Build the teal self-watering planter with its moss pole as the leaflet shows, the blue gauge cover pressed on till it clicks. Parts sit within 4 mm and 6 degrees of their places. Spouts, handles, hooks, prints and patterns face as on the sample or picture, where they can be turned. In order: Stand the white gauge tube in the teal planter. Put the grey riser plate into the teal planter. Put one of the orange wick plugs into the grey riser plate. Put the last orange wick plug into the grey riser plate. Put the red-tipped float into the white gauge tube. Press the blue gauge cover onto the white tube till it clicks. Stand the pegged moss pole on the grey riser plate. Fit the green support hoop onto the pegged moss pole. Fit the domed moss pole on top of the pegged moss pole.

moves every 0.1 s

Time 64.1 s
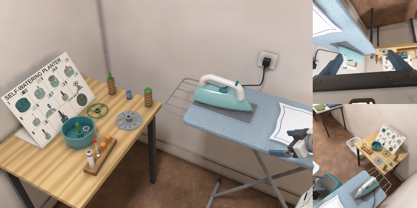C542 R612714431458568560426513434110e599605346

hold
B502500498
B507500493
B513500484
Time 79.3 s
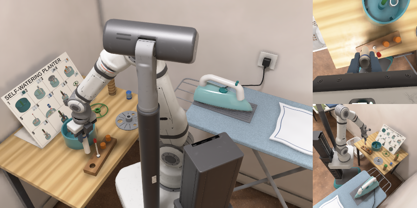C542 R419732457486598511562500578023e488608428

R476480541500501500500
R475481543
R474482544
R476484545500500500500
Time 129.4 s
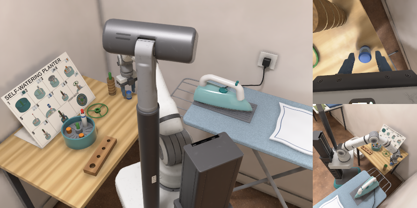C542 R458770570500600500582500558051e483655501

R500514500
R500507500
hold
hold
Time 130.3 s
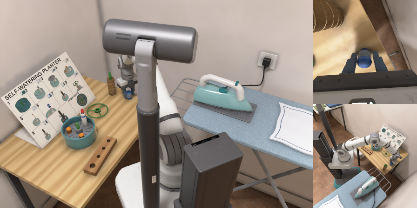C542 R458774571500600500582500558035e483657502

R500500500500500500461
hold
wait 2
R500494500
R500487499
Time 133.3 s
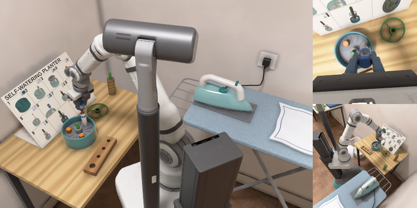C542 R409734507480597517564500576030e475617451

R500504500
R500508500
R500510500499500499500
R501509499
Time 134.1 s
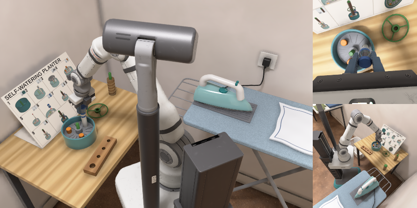C542 R409740506481597516564500576030e472619453

R501503500
R500502500
R499501501
R498500501
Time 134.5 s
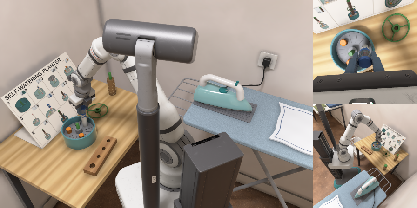C542 R409741506481597516564500576030e472620454

R497499502499500499500
R497500502498500497500
R498501502496500495500
R499502501494500493500
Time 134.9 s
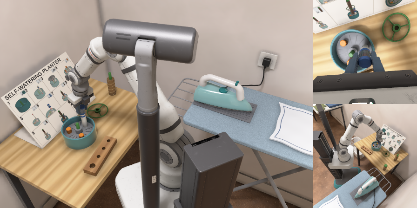C542 R408741507485598513564500576030e470621455

R499501501493500492500
R499501500493500492500
R500502500493500492500
R500502500494500493500
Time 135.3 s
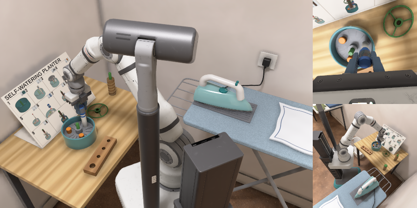C542 R408742507497600502565500576030e466625458

R500502500496500495500
R501503499498500497500
R502503499
R501503499
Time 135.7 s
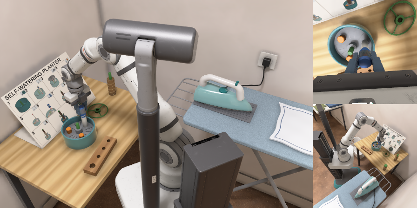C542 R408743507501600499565500576030e464627460

hold
hold
hold
R500502500
R500506500
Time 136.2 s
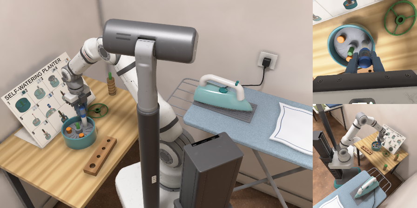C542 R408744507500600500565500576030e463628460

R500508500
R501512500
R501514500
hold
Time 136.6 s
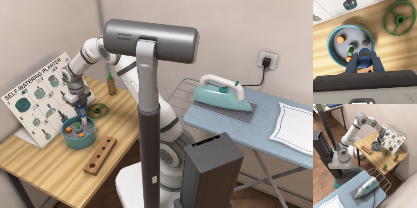C542 R408744507500600500565500576030e463628461

R500509499
R500504499
R500499500
R501496500
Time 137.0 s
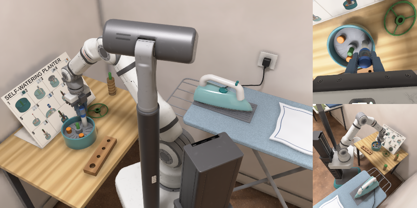C542 R408744507501600500565500576030e463628460

R501495500
hold
hold
hold
R500501499
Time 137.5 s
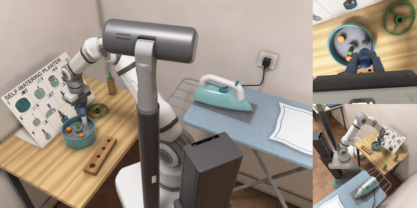C542 R408743507501600499565500576030e464627460

R500503499
R500503500
hold
R500500500
hold
R500500500500500500510
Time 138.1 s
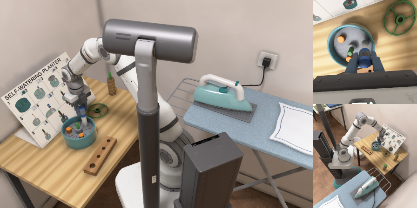C542 R408744507501600499565500576030e464628460

hold
hold
hold
hold
hold
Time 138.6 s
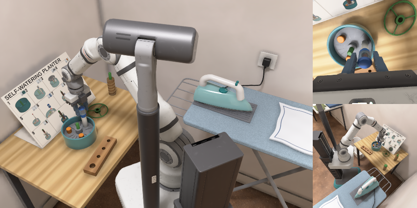C542 R408744507501600499565500576040e464628460

R500495499
R500488499
R500477500
R500470501
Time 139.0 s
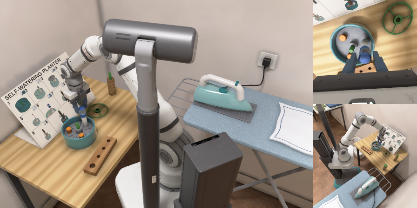C542 R408738507501600499565500576040e465626459

R502468505500501500500
R504472513501502501497
R509484530503504503500
R514496546505507505500
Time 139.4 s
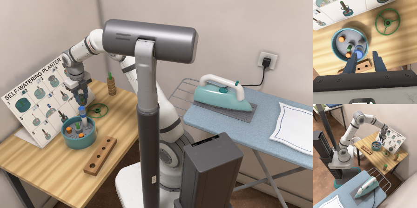C542 R410728512499600501567500575037e470623458

R517503556505509505500
R518504558506509506500
R518505557507509506500
R518505557507509505500
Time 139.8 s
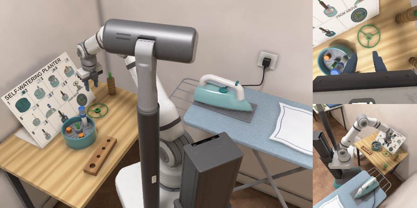C542 R418730538491599511577500564037e474626467

R518505558507509505500
R518506558507509505500
R519506558507509505500
R518506557507509504500
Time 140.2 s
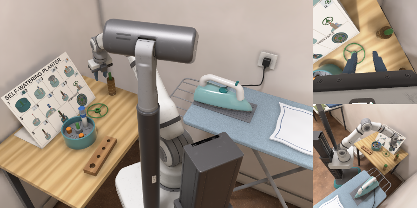C542 R425732559487597520583500555037e476632478

R518507556507509504500
R516506552507508504500
R513504539506506503500
R508502525504504502500
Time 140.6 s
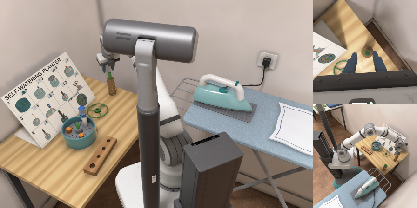C542 R432734580484594530589500546037e479639487

R504501512
hold
hold
hold
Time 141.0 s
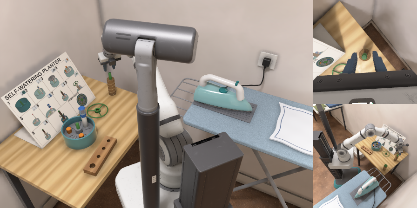C542 R433735583484594532590500544037e479641489

hold
hold
R500502499500501500500
R500506499
R499513499
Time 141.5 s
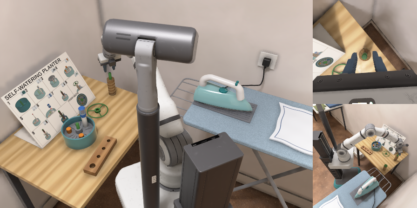C542 R433736582484594532590500544037e479641489

R499519499
R499523499
R500523499
R500518499
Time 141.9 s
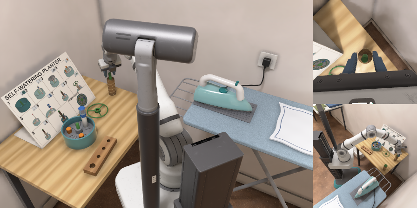C542 R433745582484594532590500544037e478644491

R500513499
R500507499
hold
hold
hold
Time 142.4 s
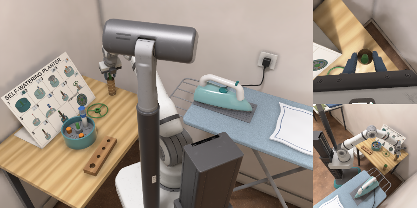C542 R433748582484594532590500544037e477646492

hold
R500499500500500500463
hold
hold
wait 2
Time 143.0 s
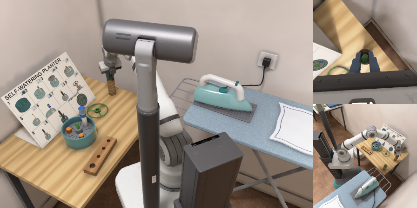C542 R433748582484594532590500544016e477646492

hold
hold
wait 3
R500494500
R500487499
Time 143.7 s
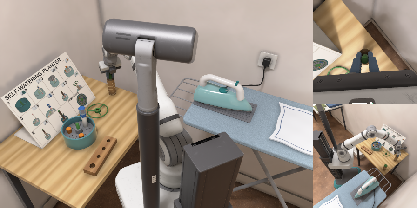C542 R433748582484594532590500544015e477645492

R501479494
R502476484500498500500
R503478468500496500500
R504483454500494500500
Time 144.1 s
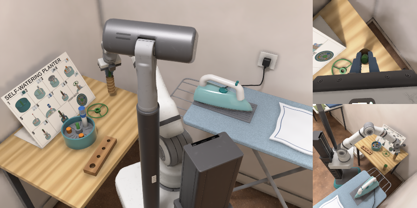C542 R433738573483593531588500547015e479637486

R505487445500494500500
R506487443500494500500
R506487443499493500500
R506487443499493500500
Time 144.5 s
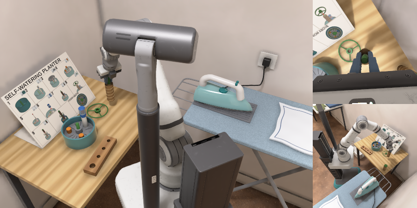C542 R435733550480593530584500555015e483624471

R506488444499493500500
R505488444500493500500
R505488444500493499500
R504488444499493499500
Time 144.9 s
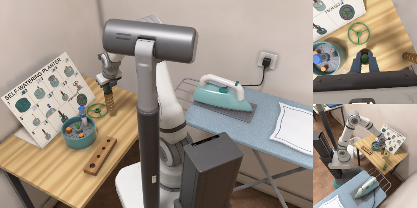C542 R437729530478593529579500562015e489614455

R499488447499493500500
R493488451499493500500
R485488456500493500500
R477489460500493500500
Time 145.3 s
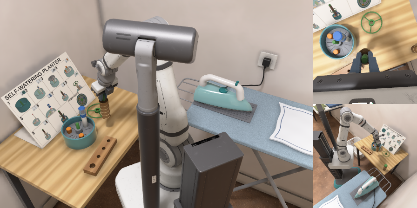C542 R433724508475593526571500570015e494608441

R469490465500493500500
R463490468499494500500
R456490472499493500500
R451491475500493500500
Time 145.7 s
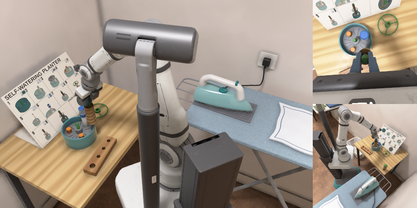C542 R420720496474594523565500576015e492608436

R450492478500493500500
R453492480500494501500
R465493484499495501500
R477495489
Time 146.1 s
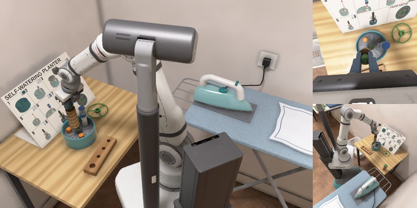C542 R401717488472594521559500581015e484610436

R489497496
R497499499
hold
hold
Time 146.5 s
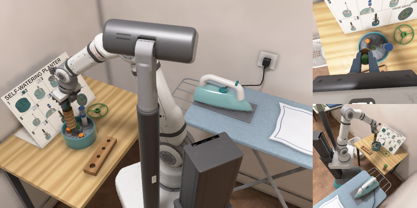C542 R398716487471594520558500581015e483610436

R501501504
R502503509
R504506517
R505508522500499499500
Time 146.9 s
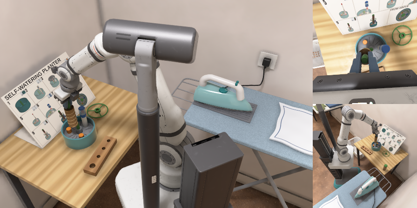C542 R399718490471594520558500581015e482611438

R505509522
R503510516
R502508509
R500507503
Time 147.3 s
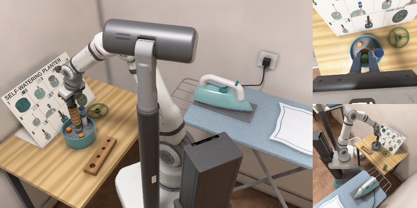C542 R401722498472594520557500582015e479613442

R500507500
R500510499
R501516499
R501522499
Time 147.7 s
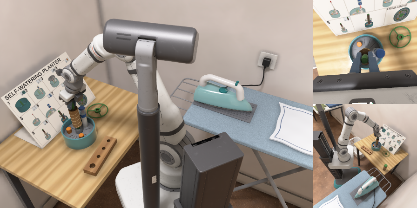C542 R401726497472594520557500582015e477614444

R500523500
R500520500
R500516500
R500514500
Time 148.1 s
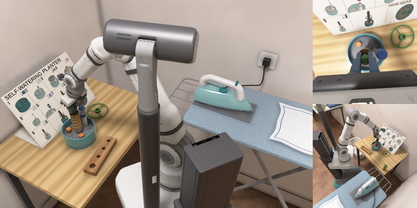C542 R401732497471594520557500582015e475616446

R500511500
R500508500
R500503500
R500499500
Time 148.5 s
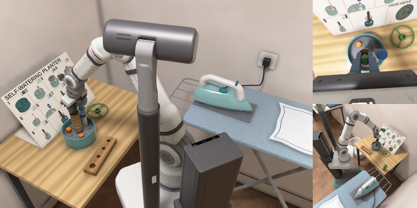C542 R401732497471593521557500582015e475616445

hold
R501498499
hold
hold
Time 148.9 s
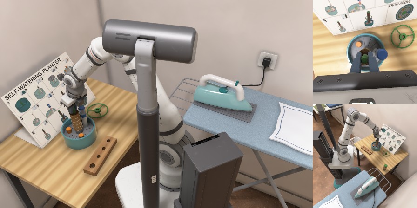C542 R401732497471594520557500582015e475616445

R501499499499500499510
hold
hold
hold
hold
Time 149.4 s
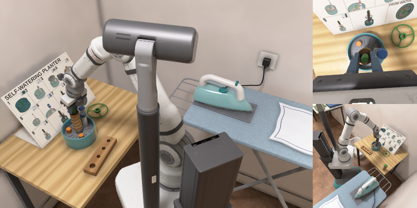C542 R401732497472594520557500582025e475615445

hold
R500495500
R500490500
R500481500
R500473501
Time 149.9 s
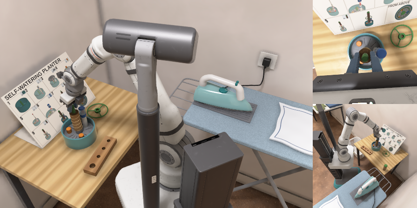C542 R401728497472594519557500582025e477614444

R500469503500501500500
R502470507500502500521
R507480521500504500500
R511492535499506499500
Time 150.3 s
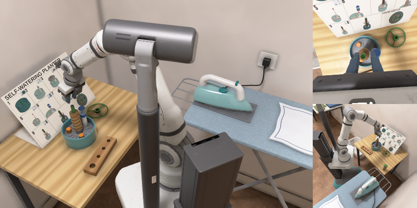C542 R402716501473594520560500580031e482612442

R513510541499507499500
R512524538499508499500
R512536533499508498500
R511542530499508498500
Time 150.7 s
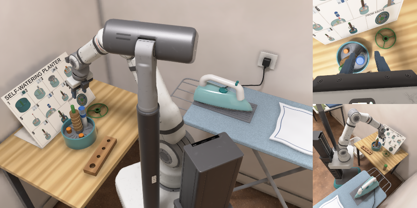C542 R407724516477595521568500573046e478616452

R510546528499509499500
R510546527499509499500
R510545528500509499500
R510545528500508499500
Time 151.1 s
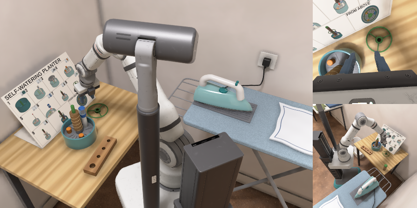C542 R411741526480596522576501566046e470626464

R510545528499508499500
R510545527499508499500
R509545526499508499500
R508541523499507499500
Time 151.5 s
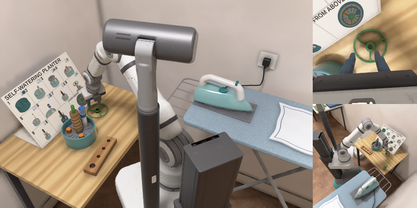C542 R415760538484596522583500556046e465638477

R506525515500505499500
R502509506
hold
R500499499
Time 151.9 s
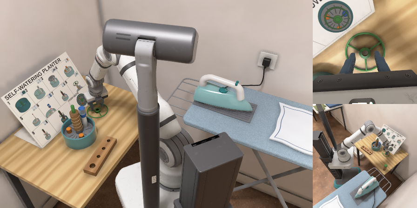C542 R417768543487596523586500552046e463643481

R501501500
R501507499
R501514498499500500500
R500518498
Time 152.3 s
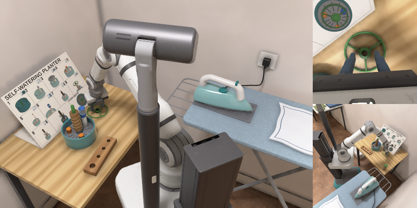C542 R417771543487597522586500552046e463645482

R500516499
R500509500
hold
R500500500
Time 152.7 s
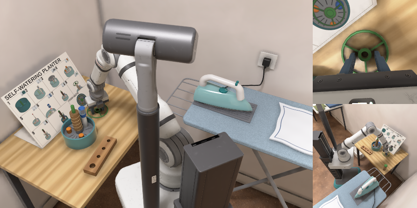C542 R417776542487597522586500552046e462647483

hold
R500500500500500500460
R500500500500500500460
R500500500500500500460
R500500500500500500463
